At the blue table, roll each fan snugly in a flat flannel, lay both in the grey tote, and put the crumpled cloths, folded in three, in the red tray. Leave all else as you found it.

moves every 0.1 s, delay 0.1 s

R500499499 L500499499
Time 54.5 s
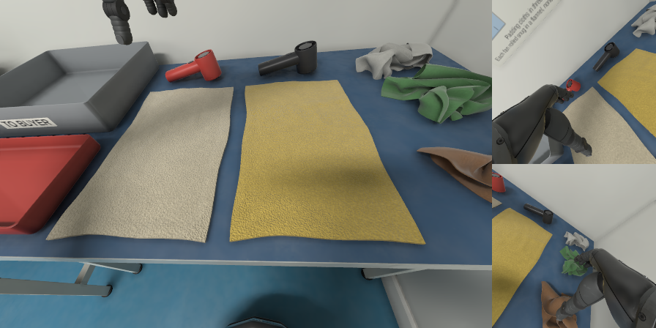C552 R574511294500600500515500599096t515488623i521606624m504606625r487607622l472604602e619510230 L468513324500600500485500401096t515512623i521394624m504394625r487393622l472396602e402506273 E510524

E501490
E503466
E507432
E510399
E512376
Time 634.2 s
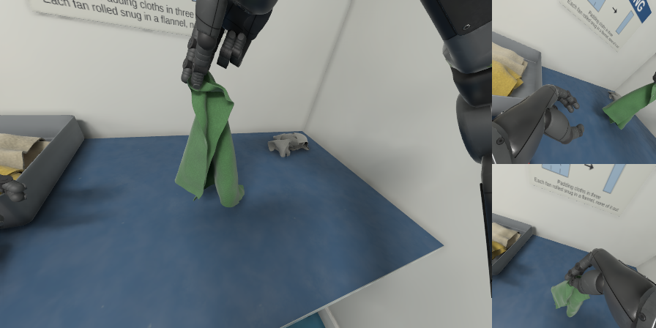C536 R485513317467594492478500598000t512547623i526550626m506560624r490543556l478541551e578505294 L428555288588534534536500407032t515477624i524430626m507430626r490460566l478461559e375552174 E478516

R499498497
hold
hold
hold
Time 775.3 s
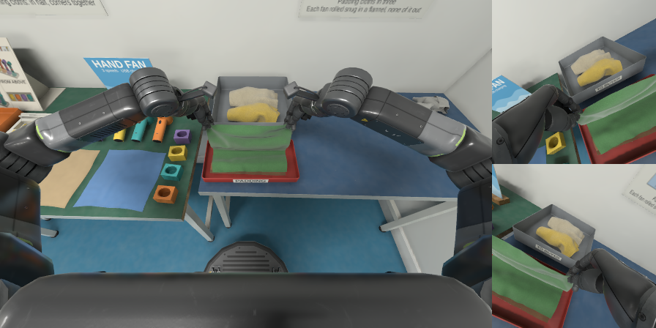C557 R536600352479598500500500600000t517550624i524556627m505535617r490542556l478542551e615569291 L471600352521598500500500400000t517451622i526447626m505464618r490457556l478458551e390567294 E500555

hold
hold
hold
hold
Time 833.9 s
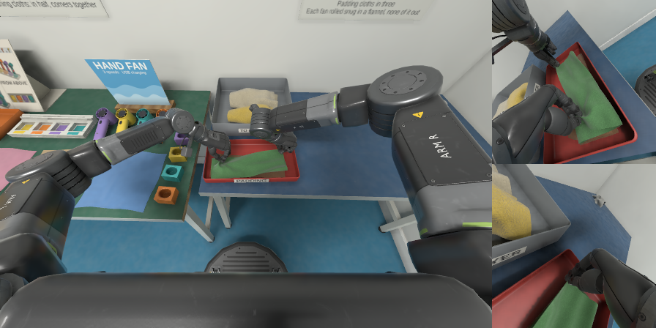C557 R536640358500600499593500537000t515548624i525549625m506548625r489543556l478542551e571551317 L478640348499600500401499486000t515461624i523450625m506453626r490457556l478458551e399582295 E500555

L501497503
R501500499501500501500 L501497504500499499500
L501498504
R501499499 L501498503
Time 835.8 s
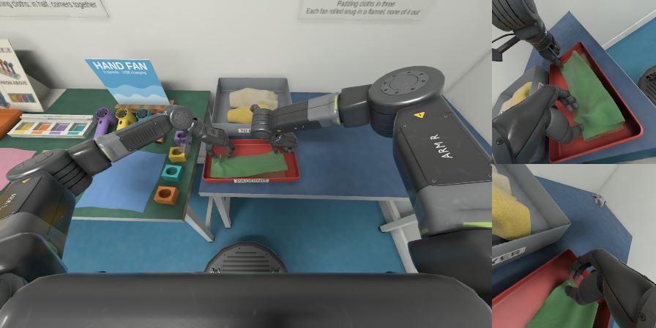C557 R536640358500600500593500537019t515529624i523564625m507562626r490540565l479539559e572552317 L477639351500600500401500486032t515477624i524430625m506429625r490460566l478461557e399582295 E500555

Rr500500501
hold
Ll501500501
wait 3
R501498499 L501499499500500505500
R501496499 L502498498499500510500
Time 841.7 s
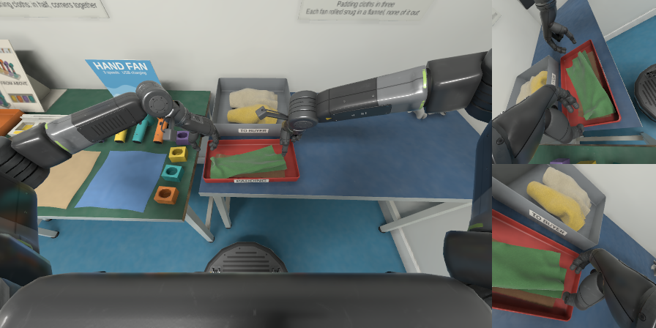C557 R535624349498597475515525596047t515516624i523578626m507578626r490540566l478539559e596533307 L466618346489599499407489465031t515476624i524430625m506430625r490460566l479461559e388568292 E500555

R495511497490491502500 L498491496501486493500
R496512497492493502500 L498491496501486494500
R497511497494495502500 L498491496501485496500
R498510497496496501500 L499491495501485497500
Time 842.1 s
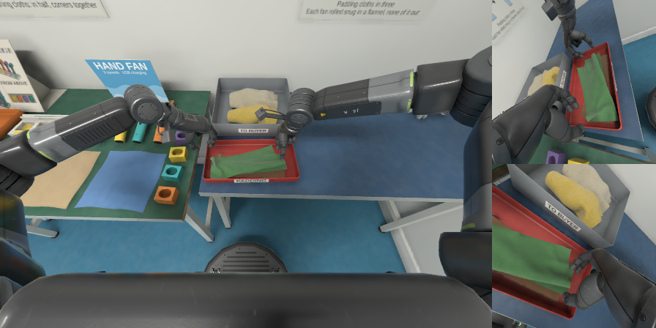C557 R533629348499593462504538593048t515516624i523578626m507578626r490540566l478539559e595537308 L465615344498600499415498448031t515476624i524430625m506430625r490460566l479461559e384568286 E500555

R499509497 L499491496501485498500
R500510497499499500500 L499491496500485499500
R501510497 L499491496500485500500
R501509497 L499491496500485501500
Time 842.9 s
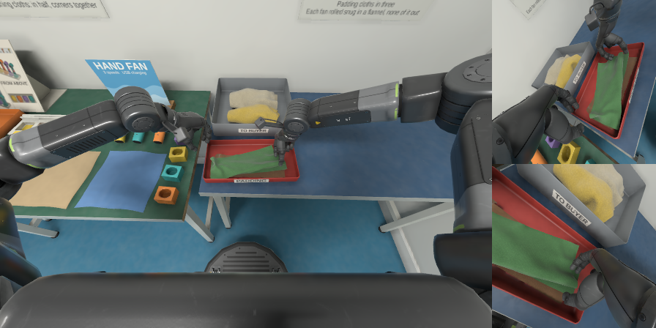C557 R533637346500591459501541591048t515516624i523578626m507578626r490540566l478539559e593542310 L464609342500600500443500418031t515476624i524430625m506430625r490460566l479461559e381567284 E500555

R500506498 L499493497500488501500
R500504499 L500494497500490500500
R501502499
hold
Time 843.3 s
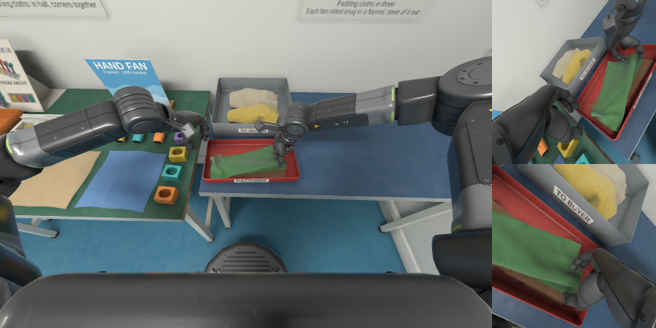C557 R533639346500591459501540591048t515516624i523578626m507578626r490540566l478539559e593544310 L463607341500600500457500410031t515476624i524430625m506430625r490460566l479461559e381566284 E500555

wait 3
R501499498
R502499496
R502499495
R502498495
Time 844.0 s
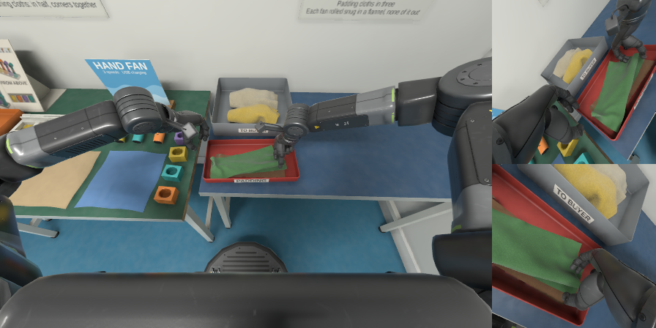C557 R533639345500591460501540591048t515516624i523578626m507578626r490540566l478539559e593544310 L463607341500600500457500410031t515476624i524430625m506430625r490460566l479461559e382566285 E500555

R502498495
R503499495
R503499495
R503499495
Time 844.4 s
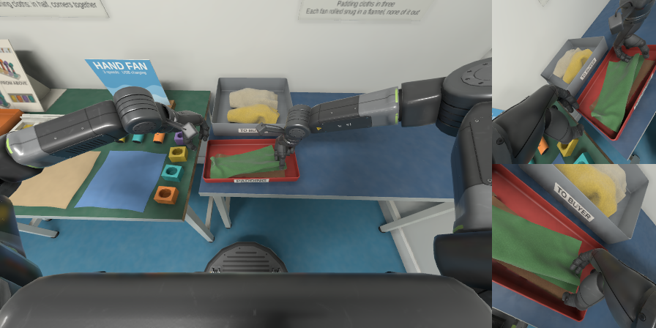C557 R534639343500591460501540591048t515516624i523578626m507578626r490540566l478539559e594543309 L463607341500600500457500410031t515476624i524430625m506430625r490460566l479461559e382566285 E500555

R502499495
R502499495
R502499495
R502499495
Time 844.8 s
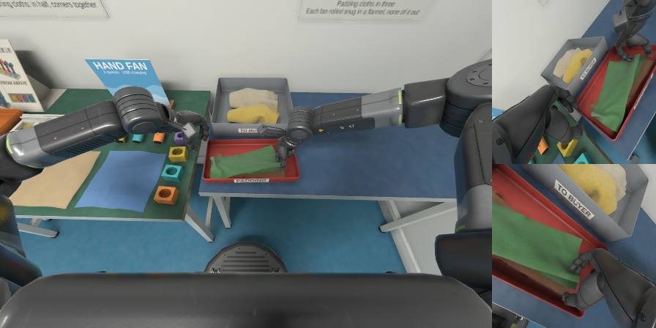C557 R535639342500591460501540591048t515516624i523578626m507578626r490540566l478539559e596543308 L463607341500600500457500410031t515476624i524430625m506430625r490460566l479461559e382566285 E500555

R502499495
R502498496
R502498497
R502499498
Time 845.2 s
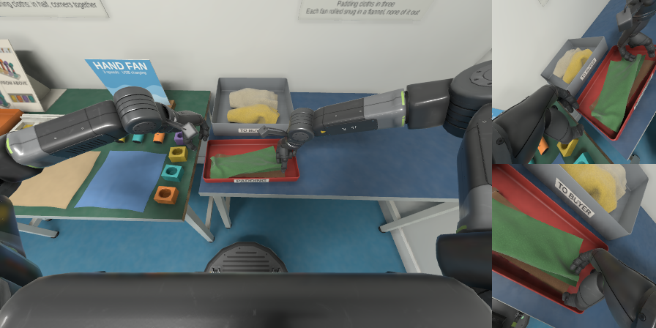C557 R535639340500591460501540591048t515516624i523578626m507578626r490540566l478539559e596543308 L463607341500600500457500410031t515476624i524430625m506430625r490460566l479461559e382566285 E500555

hold
hold
hold
R500499498
R501499497
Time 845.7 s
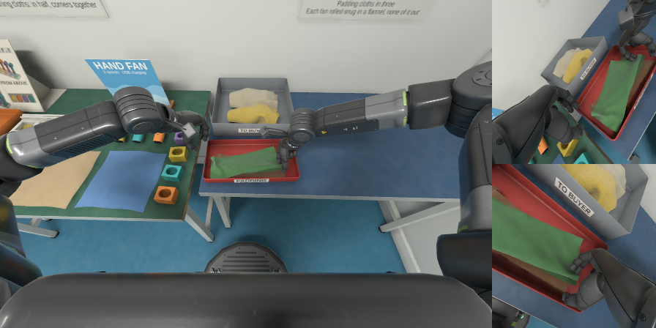C557 R536639340500591460501540591048t515516624i523578626m507578626r490540566l478539559e597543308 L463607341500600500457500410031t515476624i524430625m506430625r490460566l479461559e382566285 E500555

R501499496500499501500
R502499495
R502499494
R502499494
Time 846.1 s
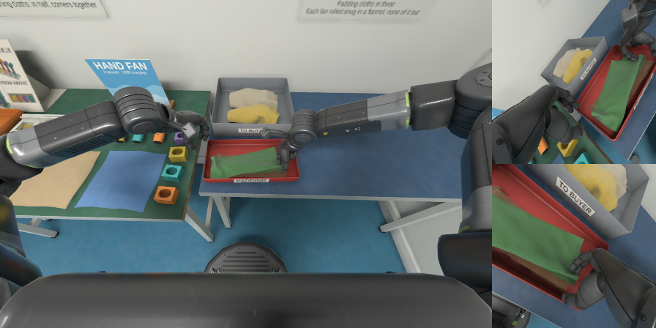C557 R536639339500591459500541591048t515516624i523578626m507578626r490540566l478539559e598543307 L463607341500600500457500410031t515476624i524430625m506430625r490460566l479461559e382566285 E500555

R502500495
R502500495
R502500494
R502499494
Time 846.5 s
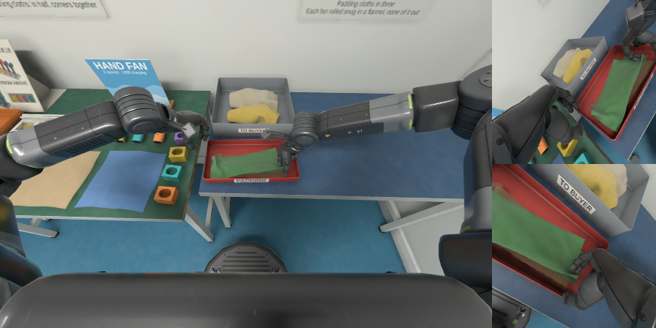C557 R537639337500591459500541591048t515516624i523578626m507578626r490540566l478539559e599543307 L463607341500600500457500410031t515476624i524430625m506430625r490460566l479461559e382566285 E500555

R502499494
R501499495499500500500
R501500495
hold
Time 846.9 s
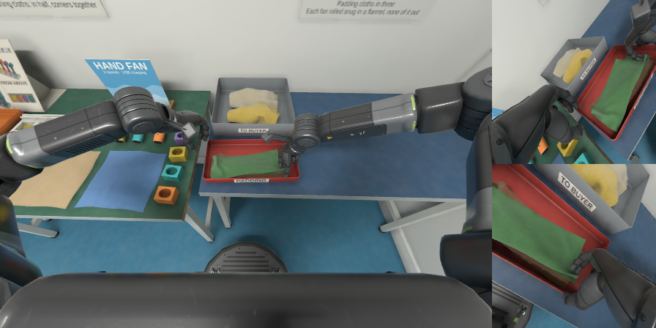C557 R537639335500591459500541591048t515516624i523578626m507578626r490540566l478539559e600543306 L463607341500600500457500410031t515476624i524430625m506430625r490460566l479461559e382566285 E500555

R501499497
hold
hold
hold
R500494500
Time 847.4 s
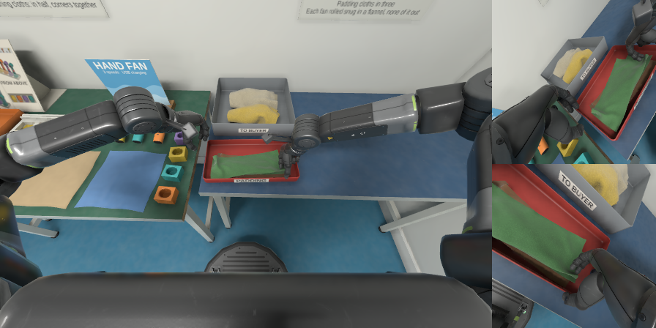C557 R537639334500591459500541591048t515516624i523578626m507578626r490540566l478539559e600543306 L463607341500600500457500410031t515476624i524430625m506430625r490460566l479461559e382566285 E500555

R500488500
R500481501
R501476501
R501473502501500500500
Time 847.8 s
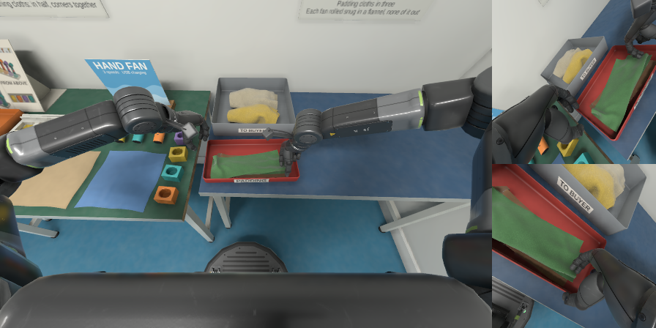C557 R537635335500591459500541591048t515516624i523578626m507578626r490540566l478539559e601541305 L463607341500600500457500410031t515476624i524430625m506430625r490460566l479461559e382566285 E500555

R502472502
R503473503502500500500
R505473503502500500500
R505473503503500500500
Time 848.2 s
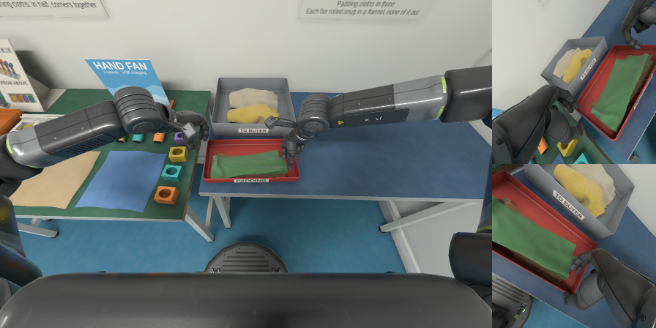C557 R538624336500592461500539592048t515516624i523578626m507578626r490540566l478539559e603536303 L463607341500600500457500410031t515476624i524430625m506430625r490460566l479461559e382566285 E500555

R506473504504500500500
R507473504505500500500
R509473504505500500500
R510473504506500500500
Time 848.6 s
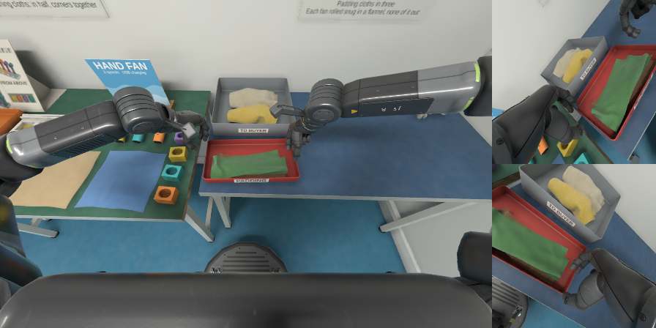C557 R540614338500594466500534594048t515516624i523578626m507578626r490540566l478539559e607531299 L463607341500600500457500410031t515476624i524430625m506430625r490460566l479461559e382566285 E500555

R510474505506500500500
R508479504506500500500
R507484503504500499500
R504491501
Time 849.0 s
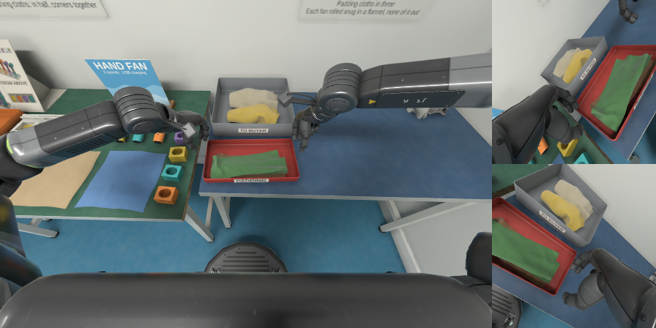C557 R544606341499596473500527596048t515516624i523578626m507578626r490540566l478539559e611528294 L463607341500600500457500410031t515476624i524430625m506430625r490460566l479461559e381566285 E500555

R502496500501500500500
hold
R500499499
hold
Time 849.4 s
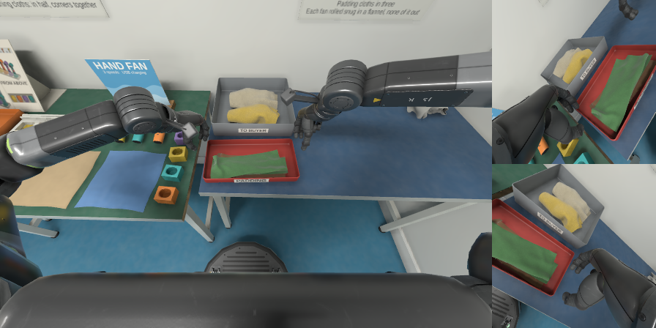C557 R545604341500597474500526597048t515516624i523578626m507578626r490540566l478539559e612527293 L463607341500600500457500410031t515476624i524430625m506430625r490460566l479461559e381566285 E500555

B500498500
B501492500
B501484500
B502475500
B502466500
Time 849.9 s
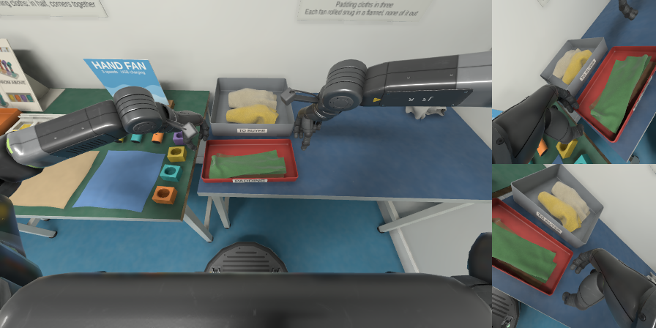C557 R545604341500597474500526597048t515516624i523578626m507578626r490540566l478539559e613527293 L464607341501600500457500410031t515476624i524430625m506430625r490460566l479461559e383566285 E500555

B503458499
B503452499
B504446499
B504441500
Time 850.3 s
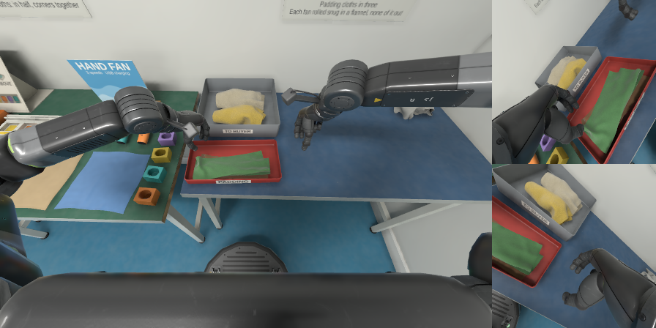C557 R545604341500597474500526597048t515516624i523578626m507578626r490540566l478539559e613527293 L464607341500600500457500410031t515476624i524430625m506430625r490460566l479461559e382566285 E500555

B504436499
B504433499
B504432499
B505431500
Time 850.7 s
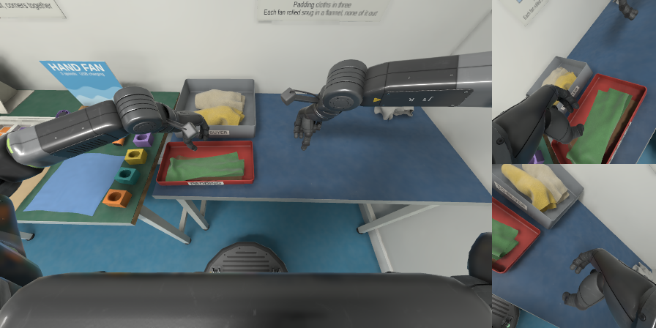C557 R545604341500597474500526597048t515516624i523578626m507578626r490540566l478539559e612527293 L464607341501600500457500410031t515476624i524430625m506430625r490460566l479461559e382566285 E500555

B505431499
B504434499
B504437499
B504441500
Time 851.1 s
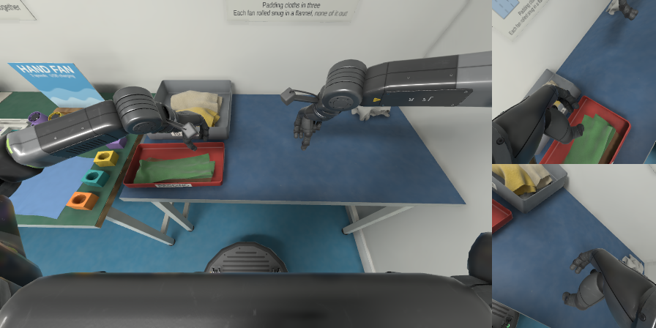C557 R544604341500597474500526597048t515516624i523578626m507578626r490540566l478539559e611527293 L463607341500600499457500410031t515476624i524430625m506430625r490460566l479461559e381566284 E500555

B504446500
B503451499
B503459499
B502467500
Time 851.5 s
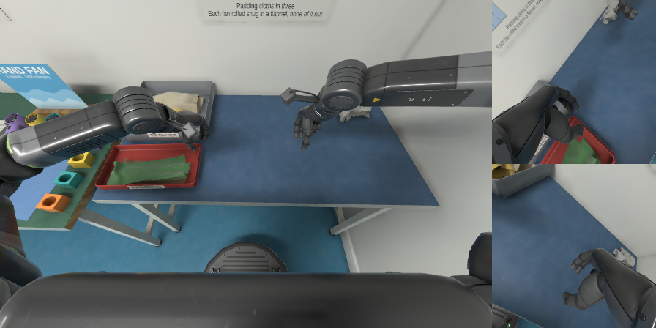C557 R544604341499597474500526597048t515516624i523578626m507578626r490540566l478539559e611527293 L463607341500600500457500410031t515476624i524430625m506430625r490460566l479461559e381566285 E500555

B502475500
B501483500
B501492500
hold
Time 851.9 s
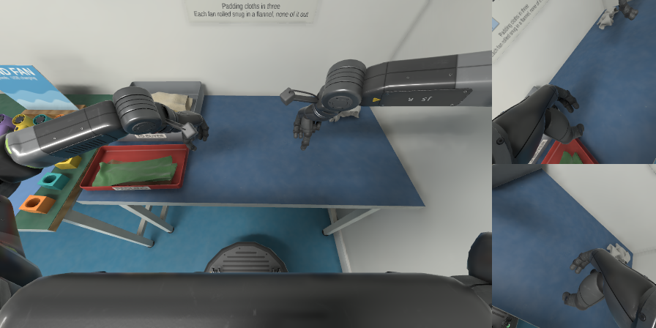C557 R544604341499597474500526597048t515516624i523578626m507578626r490540566l478539559e610527293 L463607341500600500457500410031t515476624i524430625m506430625r490460566l479461559e380566284 E500555

hold
hold
hold
hold
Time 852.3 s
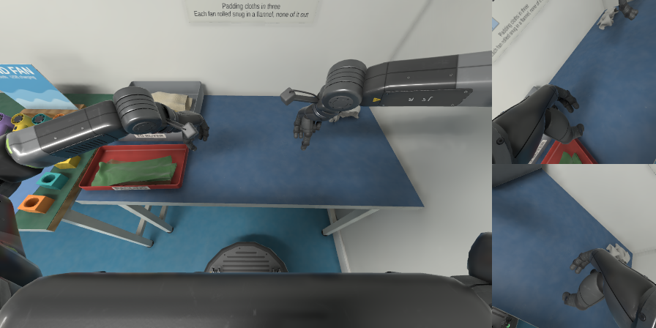C557 R545604341500597474500526597048t515516624i523578626m507578626r490540566l478539559e612527293 L463607341501600500457500410031t515476624i524430625m506430625r490460566l479461559e382566285 E500555

B502500500
B511500500
B524500500
B537500500
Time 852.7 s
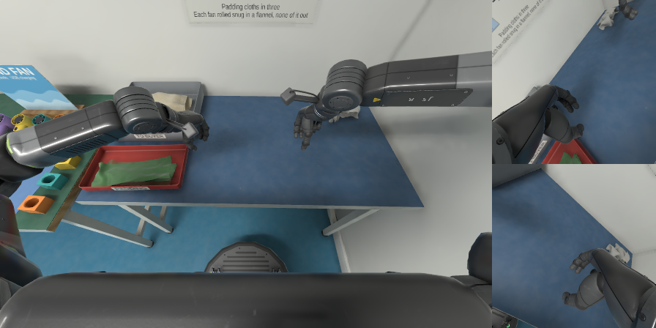C556 R545604342500597475500525597048t515516624i523578626m507578626r490540566l478539559e611527295 L463606342500600500457500410031t515476624i524430625m506430625r490460566l479461559e381566286 E500555

B547500500
B553500501
B555500501
B551500500
